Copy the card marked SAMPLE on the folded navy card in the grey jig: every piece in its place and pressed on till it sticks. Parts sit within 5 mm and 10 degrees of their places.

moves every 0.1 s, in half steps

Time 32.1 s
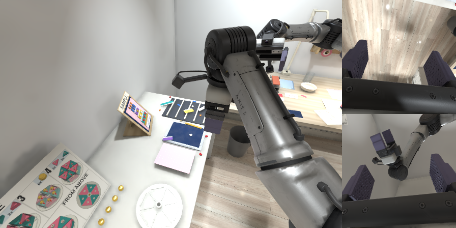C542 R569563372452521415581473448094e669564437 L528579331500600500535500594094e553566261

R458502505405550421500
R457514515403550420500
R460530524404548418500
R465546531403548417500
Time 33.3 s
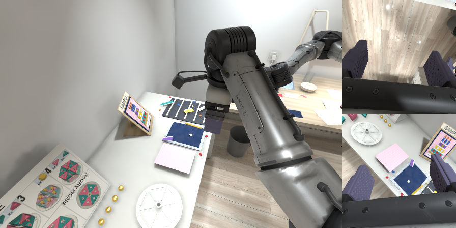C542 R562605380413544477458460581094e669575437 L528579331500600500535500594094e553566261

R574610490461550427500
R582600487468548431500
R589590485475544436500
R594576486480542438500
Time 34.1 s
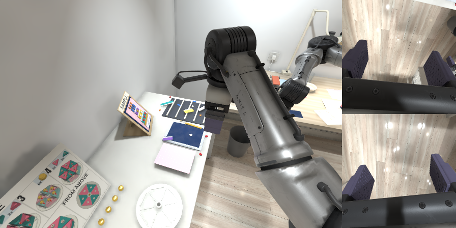C542 R598638375469595494508509599094e668580437 L528579331500600500535500594094e553566261

R573524492503522461500
R563518495504518467500
R554512497503516474500
R542508498503512480500
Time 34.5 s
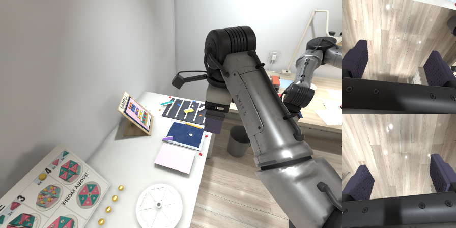C542 R612642374492600498524504597094e667581437 L528579331500600500535500594094e553566261

R531506499503508484500
R518502499502504488500
R508500499
R503500500
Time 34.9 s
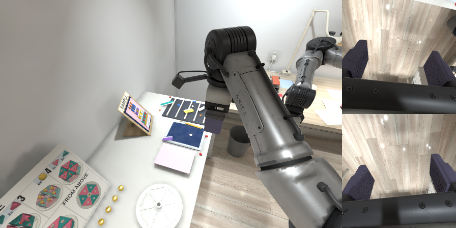C542 R616643374500600500528500596094e667581437 L528579331500600500535500594094e553566261

hold
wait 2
B502500500
B508500499
B517500499
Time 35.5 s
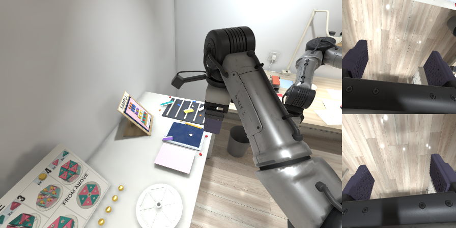C542 R616643374500600500528500596094e666581437 L527579331500600500535500594094e552566261

L497498500 B527500498
B536500498
B545500497
B552501496
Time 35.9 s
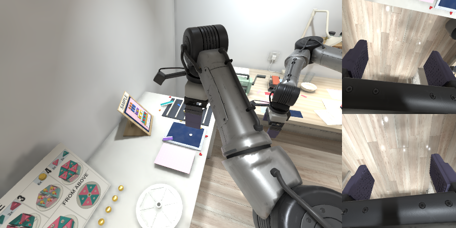C542 R604643379500600500528500596094e654581442 L514579337500600500535500594094e539566267

B559501495
B564501495
B569501495
B571501495
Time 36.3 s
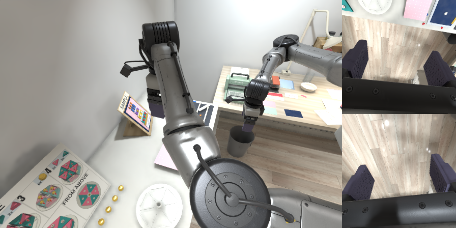C542 R580643389500600500530500595094e632581451 L491579348500600500537500593094e514566277

B573501495
B574502495
B573503495
B571503495
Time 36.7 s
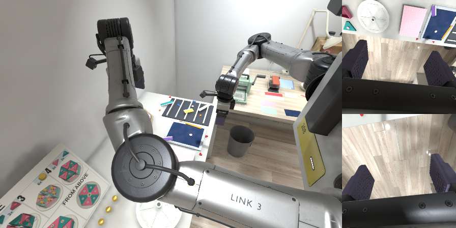C542 R553643400500600500531500595094e606581461 L463579360500600500538500592094e486566289

B568502495
B564502495
B558503495
B552503496
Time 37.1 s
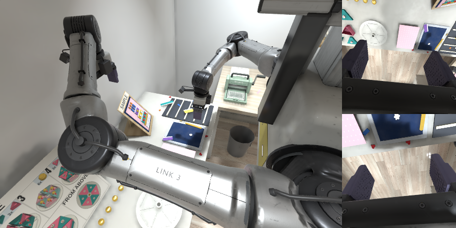C542 R529643410500600500532500595094e583581470 L439579372500600500539500592094e460566300

B544502497
B536502497
B527502498
B518501499
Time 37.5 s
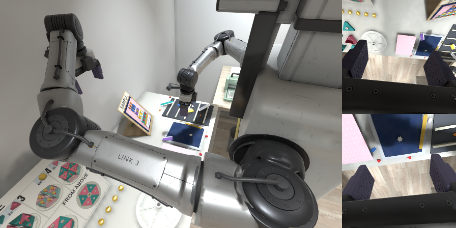C542 R515643416500600500533500594094e569581476 L424579378500600500540500592094e445566307

B509500500
hold
hold
hold
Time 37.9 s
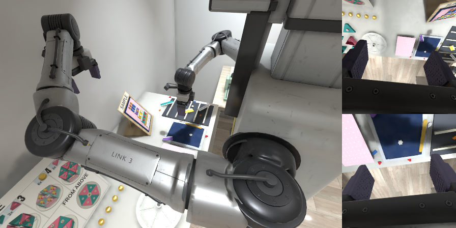C542 R514643417500600500533500594094e567581477 L422579379500600500540500592094e443566308

hold
R503506500500504500460
R507512498500510500460
R512524494500518500460
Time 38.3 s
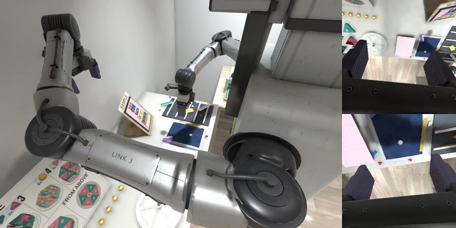C542 R514644417500600500536500593094e568582477 L422579379500600500540500592094e443566307

R516534493500524500500
R519544492500530500460
R522548492500534500460
R525550492500536500461
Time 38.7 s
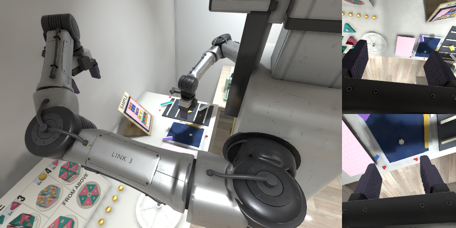C542 R518652415500600500554500584060e569587476 L422579379500600500540500592094e443566308

R525552492500536500500
R522554492500532500500
R516558493500526500500
R511564496500518500500e495528493
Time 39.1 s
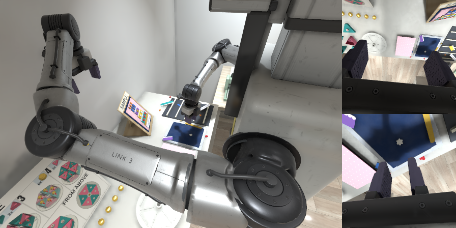C542 R522664414500600500572500570030e570593475 L422579379500600500540500592094e443566308

R507568498500512500500
R503564500
R501558498
R500546500
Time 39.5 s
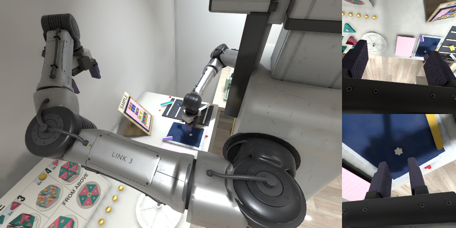C542 R523677413500600500575500566030e569599473 L422579379500600500540500592094e443566308

R500530500
R500514500
R500504500
hold
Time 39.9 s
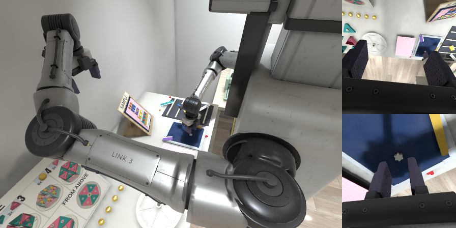C542 R523681413500600500575500566030e568601473 L422579379500600500540500592094e443566308

hold
R501504498
R501508498502498501500
R503520497
R500530497500498500500
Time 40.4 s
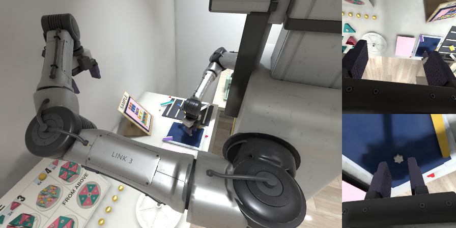C542 R523684413500600500575500566030e568602472 L422579379500600500540500592094e443566308

R500538497
R500536500e489512494
R502528501
R500516500
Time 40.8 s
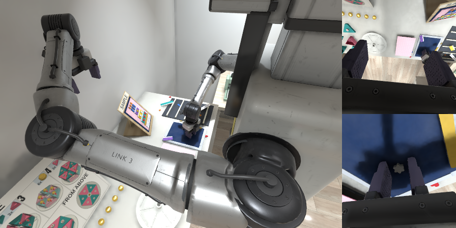C542 R523690413500600500575500567030e566605471 L422579379500600500540500592094e443566308

R500508500
hold
hold
R500500500500500500470
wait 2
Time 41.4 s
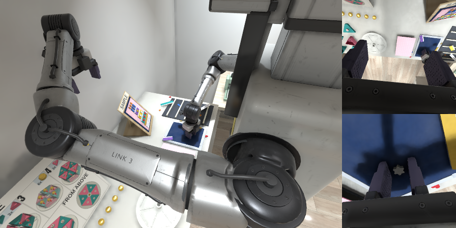C542 R523691413500600500575500567030e566606471 L422579379500600500540500592094e443566308

hold
hold
hold
hold
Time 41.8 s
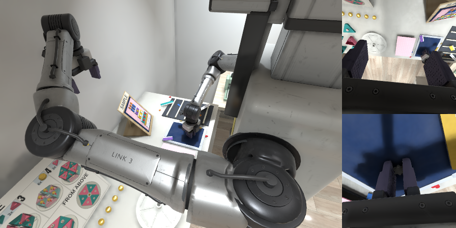C542 R523691413500600500575500567015e566606471 L422579379500600500540500592094e443566308

hold
hold
hold
R500488500
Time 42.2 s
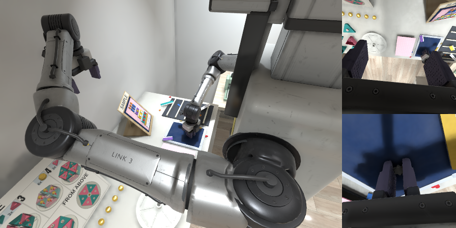C542 R523691413500600500575500567015e566606471 L422579379500600500540500592094e443566308

R502476501
R503464505500496500500
R507458513500492500500
R518468538500484500500
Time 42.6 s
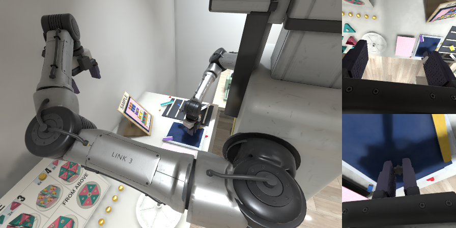C542 R524684414500600500573500569015e568602472 L422579379500600500540500592094e443566308

R533484565500472500500
R548496590500460500500
R553500599500452500500e591444511
R552508595500456500500e577450506
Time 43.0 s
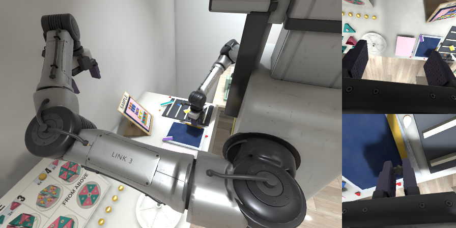C542 R533682430500600500553500585015e584592476 L422579379500600500540500592094e443566308

R543516581500462500500
R529520554500474500500
R514518527500486500500
R504510511
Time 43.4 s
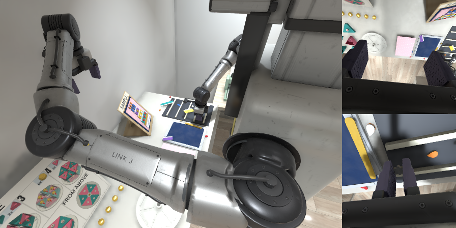C542 R539686442500600500535501594015e593587476 L422579379500600500540500592094e443566308

hold
hold
hold
R501506498
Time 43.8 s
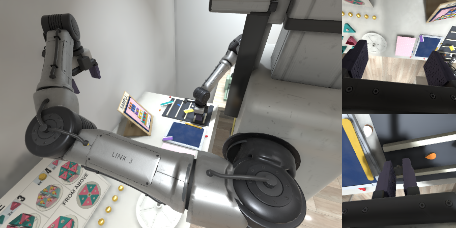C542 R539686443500600500535500594015e593587476 L422579379500600500540500592094e443566308

R501512498501498498500
R501520498
R498524499500500500500
R500522500
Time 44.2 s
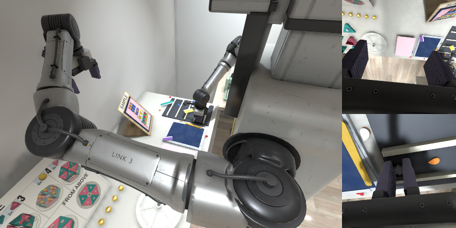C542 R539690442500600500534500594015e591589476 L422579379500600500540500592094e443566308

R500514500
R500508500
hold
R500500500
hold
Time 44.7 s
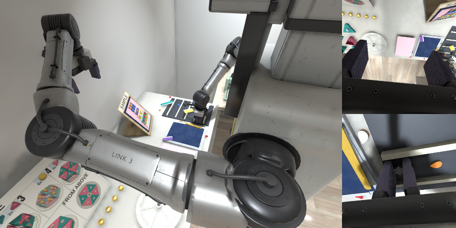C542 R539692442500600500534500594015e590590475 L422579379500600500540500592094e443566308

hold
hold
R500500500500500500514
R500500500500500500505
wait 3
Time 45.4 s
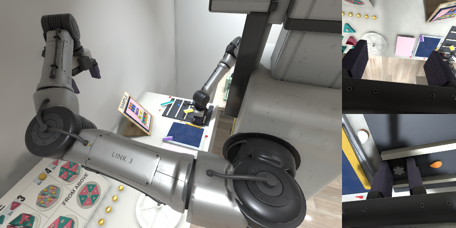C542 R539692442500600500534500594021e590590475 L422579379500600500540500592094e443566308

hold
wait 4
R500492500
R500482500
R498466499
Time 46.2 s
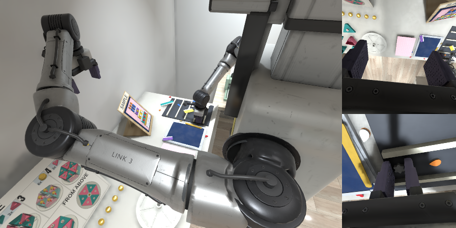C542 R539690442500600500534500594020e591590476 L422579379500600500540500592094e443566308

R495458496
R486460486500506500500
R474470474500510500506
R463480457500514500500
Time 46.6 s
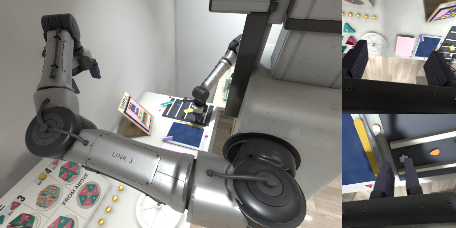C542 R537683440500600500538500593020e592588476 L422579379500600500540500592094e443566308

R456486452500516500500
R463490460500514500500
R476494476500510500500e466506501
R490498490
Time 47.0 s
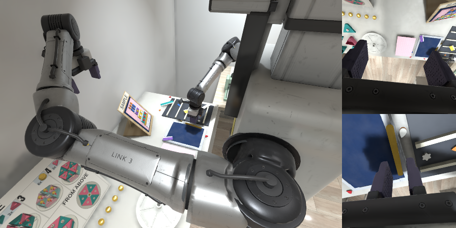C542 R530680432500600500546500589026e583591476 L422579379500600500540500592094e443566308

hold
R501500498
hold
hold
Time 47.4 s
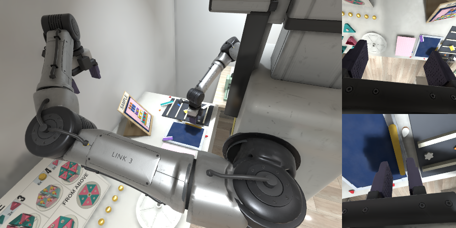C542 R529680431500600500547500588026e582590476 L422579379500600500540500592094e443566308

R501506498
R503512497500498500500
R501522498
R500532500
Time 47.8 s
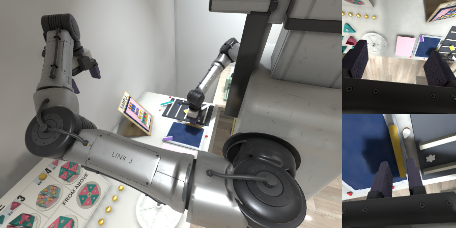C542 R529683431500600500546500589026e581592476 L422579379500600500540500592094e443566308

R500538500
R501536498
R500526500
R502518501
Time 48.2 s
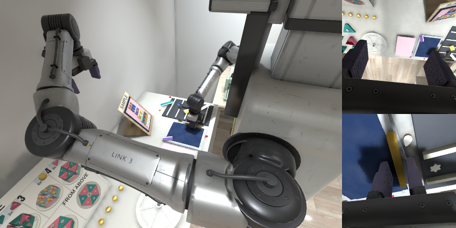C542 R529690431500600500546500589026e579595475 L422579379500600500540500592094e443566308

R500508500
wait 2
R499500502500500500474
hold
R500500500
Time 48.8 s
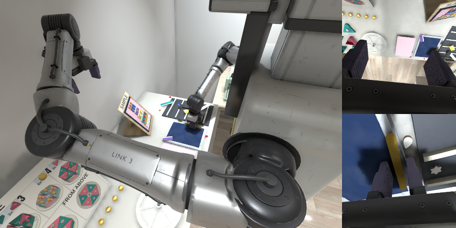C542 R529691431500600500546500589026e578596475 L422579379500600500540500592094e443566308

hold
hold
hold
hold
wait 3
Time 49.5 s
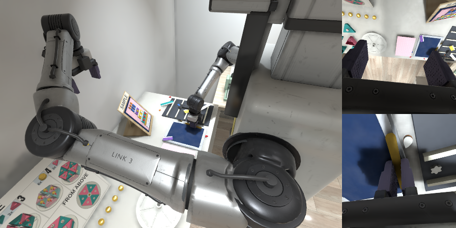C542 R529691431500600500546500589011e579596475 L422579379500600500540500592094e443566308

R500490500
R500480500
R496466502
R491460508
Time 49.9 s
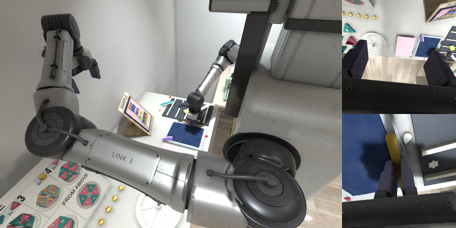C542 R529686431500600500546500589011e580594475 L422579379500600500540500592094e443566308

R475468521500498500500
R457482535498494499500
R436494551498492499500e463488501
R420498564500492500500
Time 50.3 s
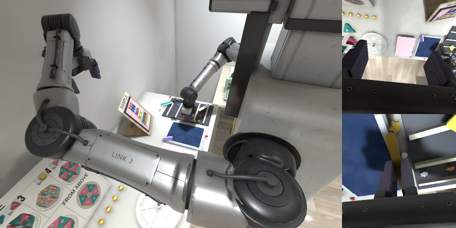C542 R519682439501600500542500591011e578591476 L422579379500600500540500592094e443566308

R411500572502492501500
R411500572502490501500
R419502566500490500500
R428504558500492500500
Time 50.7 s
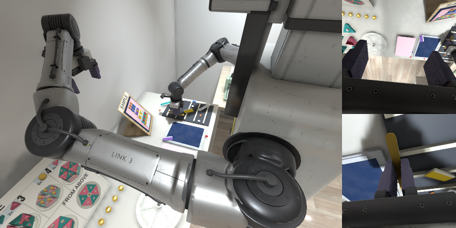C542 R502683454501600500536500593011e567591475 L422579379500600500540500592094e443566308

R449508541502494501500
R467508525e471502495
R486504512
R493500505500500500500
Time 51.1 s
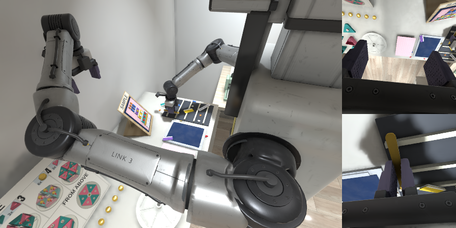C542 R495684458500600500534500594011e561591474 L422579379500600500540500592094e443566308

R502500501
hold
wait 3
R503500500
hold
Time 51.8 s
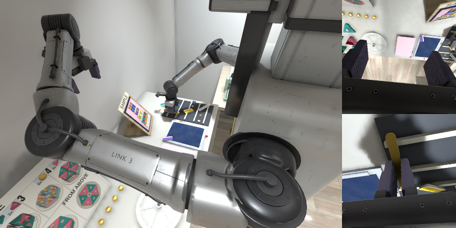C542 R496684458500600500534500594011e562591474 L422579379500600500540500592094e443566308

hold
hold
R498506499
R498512499
R500520500
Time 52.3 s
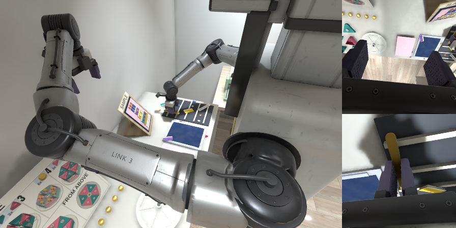C542 R496685458500600500534500594011e561592474 L422579379500600500540500592094e443566308

R500524500
R500522500
R498514499
hold
